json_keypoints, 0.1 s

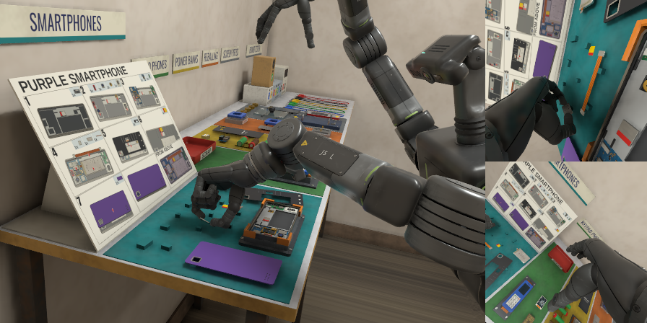R 530 -130 341, 0 0 -100, 100 0 0, 96, tips 15 -12 123, 21 106 124, 4 106 125, -13 107 122, -28 104 102. L 662 199 16, 35 42 -84, -79 61 -3, 8, tips 18 -29 107, 18 -62 108, 7 -43 65, -10 -41 58, -22 -41 53. Base. Camera 601 900 386, 0 -95 -32, -100 -3 9
{"right": {"points": [530.2, -130.3, 460.7, 471.7, -130.3, 340.9, 587.7, -130.3, 340.5], "thumb": [14.9, -12.0, 123.1], "index": [21.1, 105.7, 124.2], "middle": [3.9, 106.3, 125.3], "ring": [-12.6, 106.7, 121.6], "little": [-28.2, 104.4, 102.2]}, "left": {"points": [619.6, 148.5, 116.0, 650.8, 207.4, 15.2, 673.3, 190.2, 16.1], "thumb": [17.9, -29.5, 107.1], "index": [18.0, -62.1, 108.0], "middle": [6.6, -43.3, 65.0], "ring": [-9.9, -41.0, 58.2], "little": [-21.6, -40.6, 52.6]}, "base": [0.0, 0.0, 0.000]}

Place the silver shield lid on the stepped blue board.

{"right": {"points": [529.4, -130.4, 461.0, 471.1, -130.3, 341.2, 587.1, -130.3, 340.8]}, "left": {"points": [608.8, 160.7, 142.0, 630.4, 207.2, 33.0, 647.2, 196.4, 33.6], "thumb": [17.4, -31.7, 105.0], "index": [18.9, -57.4, 105.9], "middle": [6.6, -44.4, 64.3], "ring": [-9.9, -41.2, 58.1], "little": [-21.3, -40.6, 52.4]}}
